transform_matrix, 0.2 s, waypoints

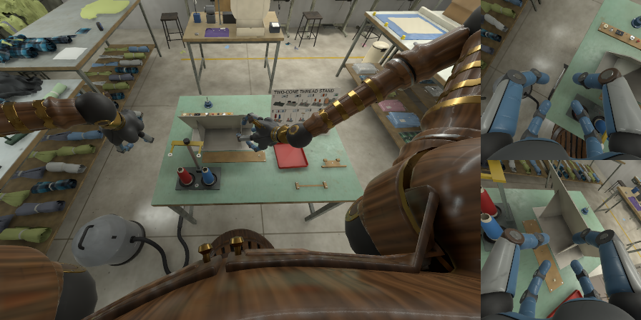R 589 -144 285, 67 45 -59, 41 -89 -22, 69, tips 0 -44 179, 44 0 179, 0 45 179, -45 0 179. L 630 339 332, 47 19 -86, 80 -49 33, 70, tips 0 45 178, 44 0 179, 0 -45 179, -45 0 179. Base. Head -11 58. Camera 103 -13 861, 51 -10 -85, -20 -98 0
right matrix: 0.625 0.406 0.667 0.589 0.091 -0.886 0.454 -0.144 0.775 -0.223 -0.591 0.285; gripper: 0.069; thumb: 0.000 -0.044 0.179; index: 0.044 0.000 0.179; middle: 0.000 0.045 0.179; ring: -0.045 0.000 0.179
left matrix: 0.363 0.805 0.469 0.630 0.847 -0.495 0.193 0.339 0.388 0.328 -0.862 0.332; gripper: 0.070; thumb: 0.000 0.045 0.178; index: 0.044 0.000 0.179; middle: 0.000 -0.045 0.179; ring: -0.045 0.000 0.179
base: 0.000 0.000 0.000
head: -0.200 1.020

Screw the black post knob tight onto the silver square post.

right matrix: 0.617 0.306 0.725 0.612 0.122 -0.947 0.296 -0.187 0.778 -0.094 -0.622 0.280; gripper: 0.070
left matrix: 0.289 0.773 0.565 0.639 0.840 -0.488 0.238 0.386 0.459 0.406 -0.790 0.313
base: 0.000 0.001 0.000
head: -0.201 1.020
